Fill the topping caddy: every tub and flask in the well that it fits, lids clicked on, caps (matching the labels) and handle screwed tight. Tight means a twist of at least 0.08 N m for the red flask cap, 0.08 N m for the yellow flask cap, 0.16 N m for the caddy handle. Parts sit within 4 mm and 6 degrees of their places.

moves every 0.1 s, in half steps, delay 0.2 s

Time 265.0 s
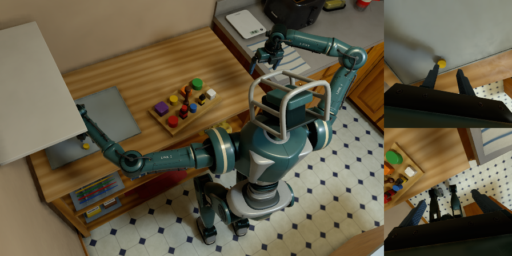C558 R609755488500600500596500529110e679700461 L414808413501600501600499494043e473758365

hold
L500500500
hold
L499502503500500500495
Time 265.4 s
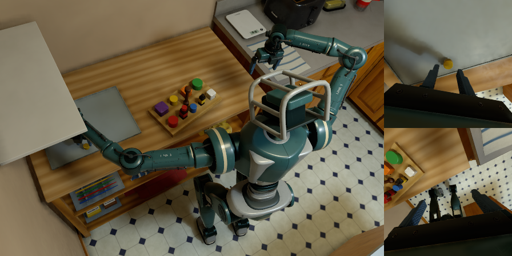C558 R609755488500600500596500529110e679700461 L411812411501600500600499497043e472759368

L499516503
L501530504
L499536506
L501534504
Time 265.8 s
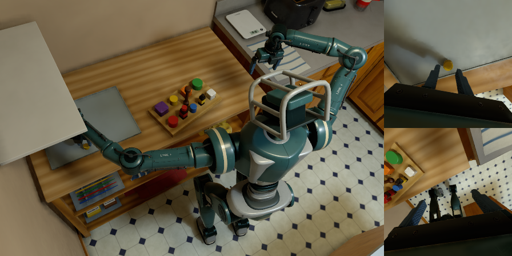C558 R609755488500600500596500529110e679700461 L411815412501600500600499497038e472759368

L501528502
L500520500
L500510500
L500504500
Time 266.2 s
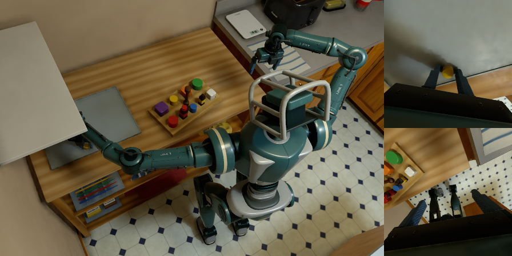C558 R609755488500600500596500529110e679700461 L411822413501600500600499497038e472760369

hold
L500500500500500500462
hold
hold
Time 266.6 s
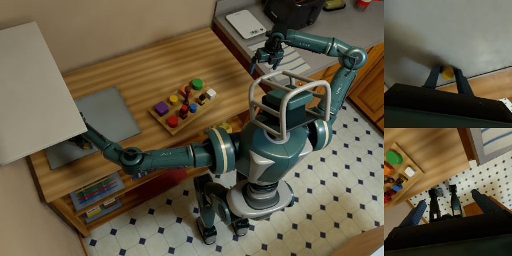C558 R609755488500600500596500529110e679700461 L411822413500600500600500497038e472760369

hold
hold
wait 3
L512474506
L529452514500496500500
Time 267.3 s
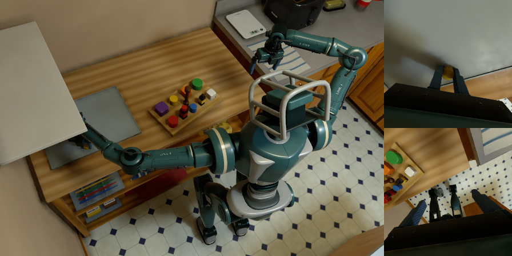C558 R609755488500600500596500529110e679700461 L411822413500600500600500497025e472760370

L552446525500484500500
L572452537502472499500
L583462542502466499500
L586470543501464497500
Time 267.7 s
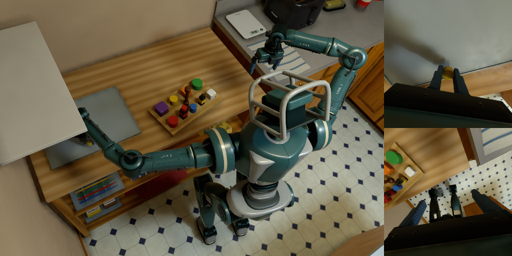C558 R609755488500600500596500529110e679700461 L415816415500600500600500500025e473758365

L587474544501464497500
L587474544501464497500
L587474544501464497500
L587474544501464497500
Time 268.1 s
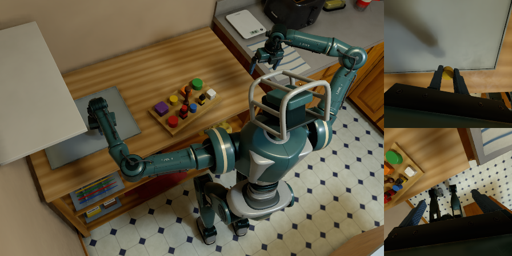C558 R609755488500600500596500529110e679700461 L433808424499600500597500525025e474757360

L587474544501466497500
L587474544501466497500
L586474543499464498500
L586474543499464498500
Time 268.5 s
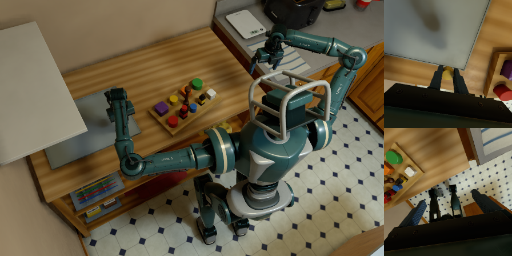C558 R609755488500600500596500529110e679700461 L454801435500600501585500553025e473757363

L586472543501464497500
Re500500500 L586474543501464497500e495498552
L584474544499464498500e495496559
L584474544499464498500e498498567
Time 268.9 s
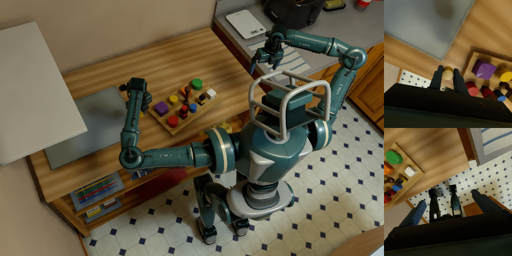C558 R609755488500600500596500529110e679700461 L473795445500600500568500574025e472758372

L583474542501464497500e502498569
L583474542501464497500e507492573
L586474543499464498500
L586474543500464500500
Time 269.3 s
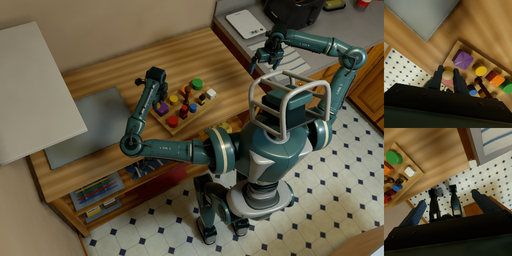C558 R609755488500600500596500529110e679699461 L492789455500600500545500589025e471757386

L586474543502466499500e520470574
L586474543501464497500e525454571
L583480542499464498500e530460572
L584490544499464498500e535468571
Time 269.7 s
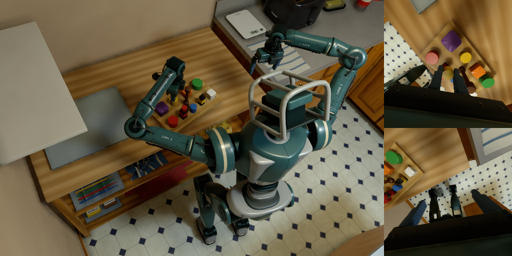C558 R609755488500600500596500529110e679699461 L511783464500600500520500598025e474753403

L584496544502464499500e538466566
L583504542502466499500e539470560
L575528538500472500500e540488558
L564552533499478498500
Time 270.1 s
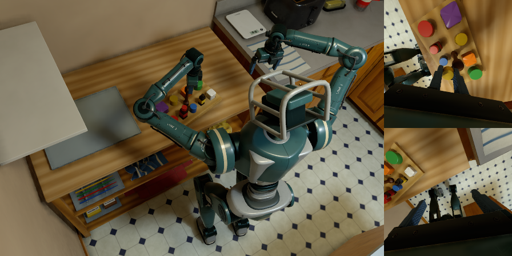C558 R609755488500600500596500529110e679699461 L529780474500600500492500600025e482745419

L546558524502488499500
L526550513
L511528505
hold
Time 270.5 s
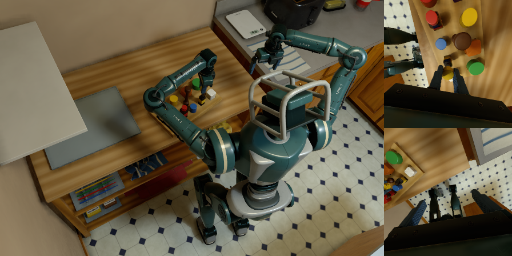C558 R609755488500600500596500529110e679700461 L543790481500600500476500597025e489745430

L500500500
hold
L500502500
L500506500
L500510500
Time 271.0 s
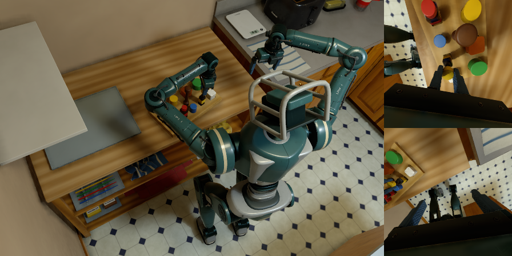C558 R609755488500600500596500529110e679700461 L545793482500600501476499597025e490747431

L500510500
L499510498
L497510499
L498512501
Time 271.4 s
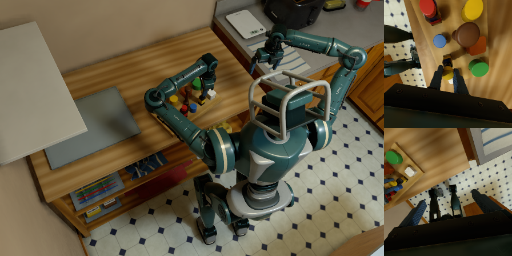C558 R609755488500600500596500529110e679700461 L545795482500600501476500597025e490748431

L500512500
L500512500
L500512500
L500510500
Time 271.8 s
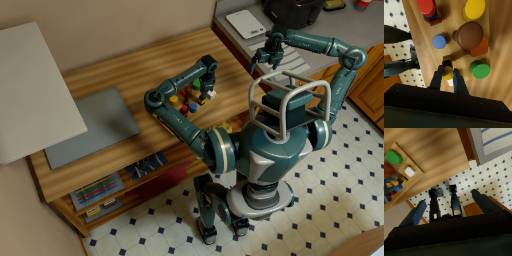C558 R609755488500600500596500529110e679700461 L545797482500600501476499597025e489749431

L500510500
L500512500
hold
L500500500
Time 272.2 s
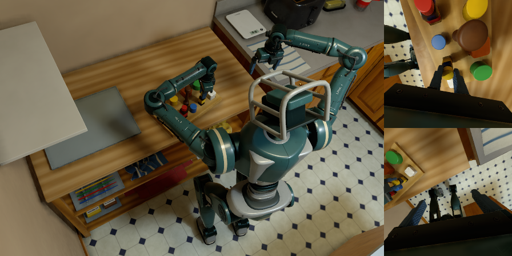C558 R609755488500600500596500529110e679700461 L544800482500600500476500597025e489750431

hold
hold
hold
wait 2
L501500502500512500500
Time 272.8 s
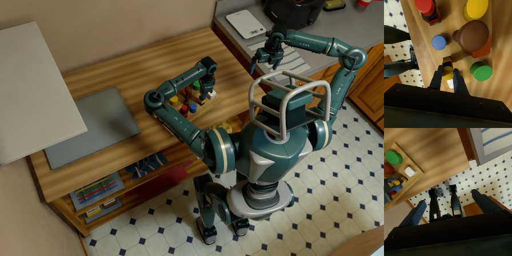C558 R609755488500600500596500529110e679700461 L544800482500600501476499597025e489751431

L501502502500546500500
L500504500502576499500
L500504500502588499500
L500504500500592500500
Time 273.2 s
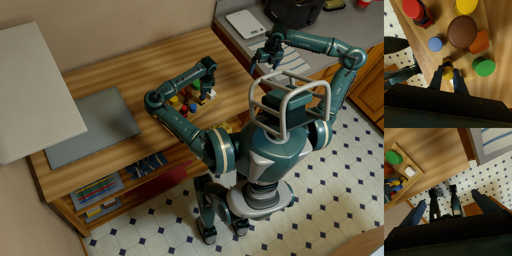C558 R609755488500600500596500529110e679700461 L544800482500600500499500600025e489751431

L500504500501592502500
L500504500501592502500
L500504500500592500500
L500504500500592500500
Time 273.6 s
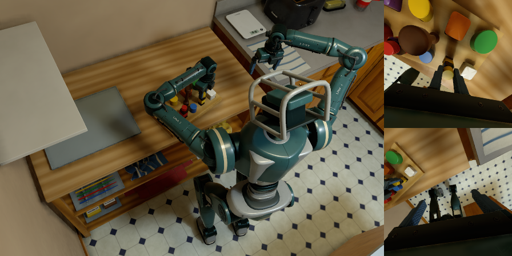C558 R609755488500600500596500529110e679700461 L545800482500600501563499578025e489753431

L500504500501592502500
L500504500501592502500
L499504498501592502500
L499504498501592502500
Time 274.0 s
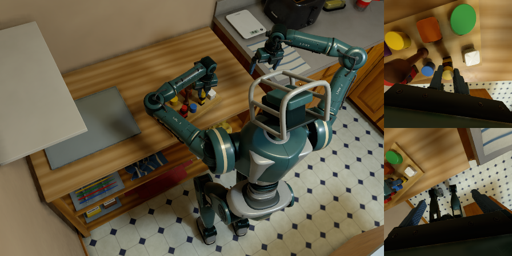C558 R609755488500600500596500529110e679700461 L545800482501600500598499519025e489755432

L499504498501590502500
L498504501501592502500
L498504501501592502500
L498504501501590502500
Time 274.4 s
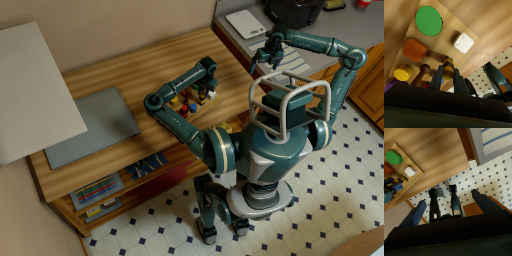C558 R609755488500600500596500529110e679700461 L545800482501600500587499451025e489756432

L497504499501590502500
L497504499502592503500
L498504501504592502500
L498502501501592502500
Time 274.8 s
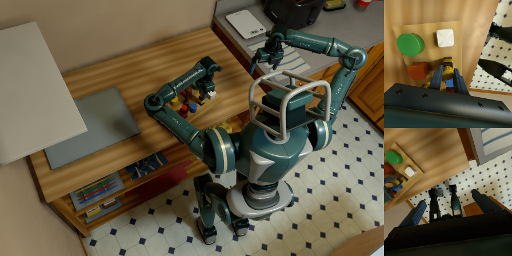C558 R609755488500600500596500529110e679700461 L545800482501600500536499407025e489758432

L498504501501592502500
L500504500503590501500
L498504501503590501500
L499502503503592501500
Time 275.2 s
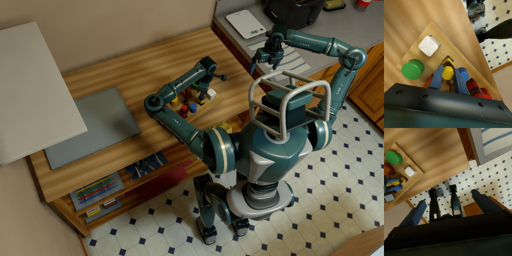C558 R609755488500600500596500529110e679700461 L545800482501600500467500405025e490759432

L499504503503592501500
L499504503503592501500
L501502502503590501500
L501502502503590501500
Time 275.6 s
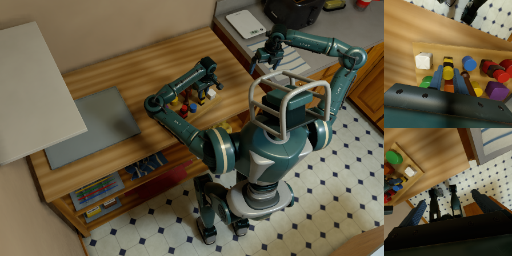C558 R609755488500600500596500529110e679700461 L545801482500600500414500449025e490760432

L501504502503592501500
L501502502503592501500
L501502502502584499500
L501502502502552499500
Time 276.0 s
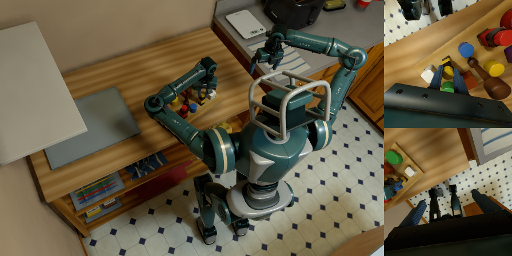C558 R609755488500600500596500529110e679700461 L545801482500600500401500516025e490761432

L501502502502518499500
hold
hold
L501502502502500499514
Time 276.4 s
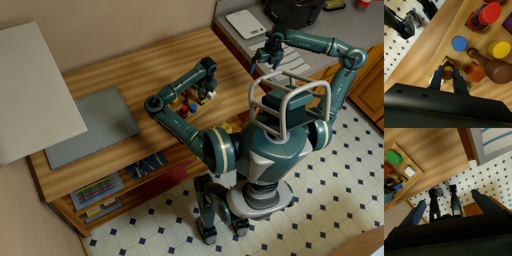C558 R609755488500600500596500529110e679700461 L544801482500600500411500546025e490761432

hold
hold
hold
hold
hold
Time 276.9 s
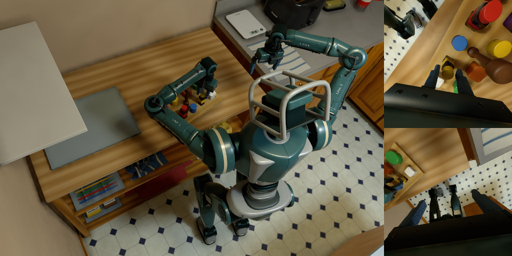C558 R609755488500600500596500529110e679700461 L545801482500600500411500547039e490761432

L501500502500492500500
L501500502499454498500
L500500500499412498500e500496500
L499500498499394498500
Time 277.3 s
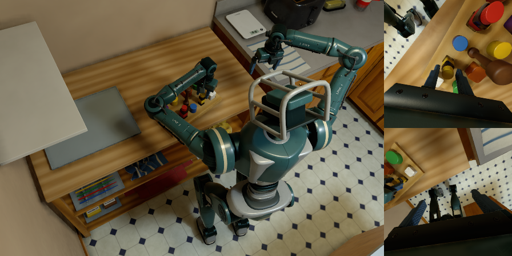C558 R609755488500600500596500529110e679700461 L545801482500600501408500540039e490761432

L502500499499392498500
L502500499497392499500
L500500500497390499500e501496502
L500500500499390498500
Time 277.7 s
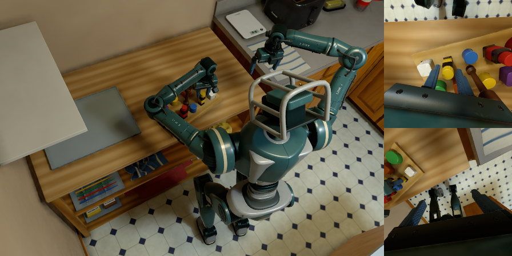C558 R609755488500600500596500529110e679699461 L545801482501600500407501463039e490761432

L500500500499392498500
L500500500497392499500
L500500500497392499500
L500500500500392500500e500494500
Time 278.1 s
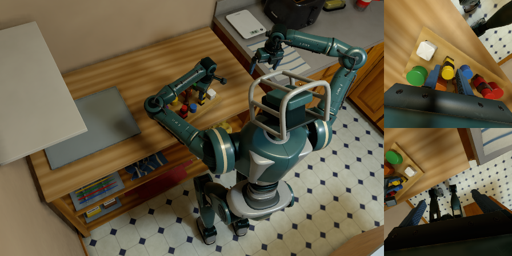C558 R609755488500600500596500529110e679700461 L545801482501600500465500406039e490761432

L500500500500390500500
L500500500499390498500
L500502500499392498500
L500500500499392498500e500498500
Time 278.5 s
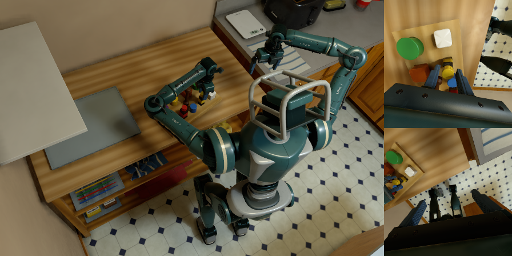C558 R609755488500600500596500529110e679699461 L545801482500600501546501411039e490761432

L500500500499392498500
L500500500499390498500
L500500500499392498500
L500500500499392498500e500496500
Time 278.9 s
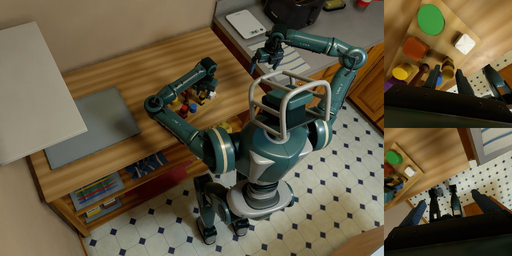C558 R609755488500600500596500529110e679699461 L545801482500600501593500463039e490761432

L500500500499390498500
L500500500499390498500
L500500500499392498500
L500500500499392498500e501494502
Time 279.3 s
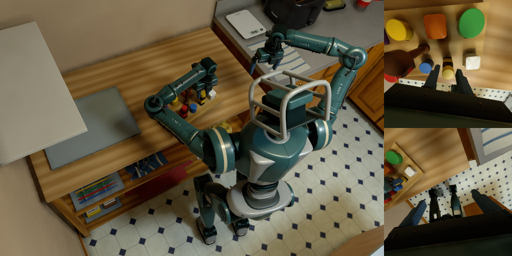C558 R609755488500600500596500529110e679699461 L545801482500600501585500553039e490761432

L500500500499392498500
L500498500499390498500
L500500500499398498462
L500500500499438498500
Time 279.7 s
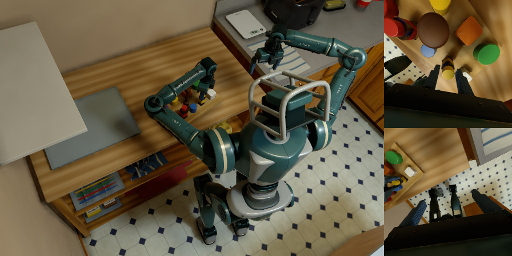C558 R609755488500600500596500529110e679700461 L545801482500600501528499596039e490761432

L500498500499480498500
L500498500500496500500
hold
hold
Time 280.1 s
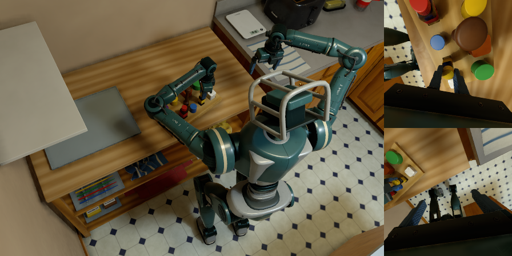C558 R609755488500600500596500529110e679700461 L545801482501600500480500598025e490761432

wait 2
L500500500500522500500
L500502500500558500500
L500504500501582502500
L501504502501590502500
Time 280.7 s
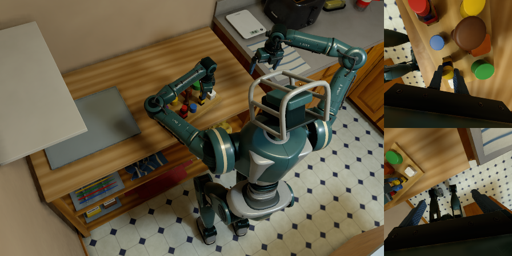C558 R609755488500600500596500529110e679700461 L545801482500600500486500599025e490761432

L501504502503592501500
L498504501503592501500
L499504503503590501500
L499504503503590501500
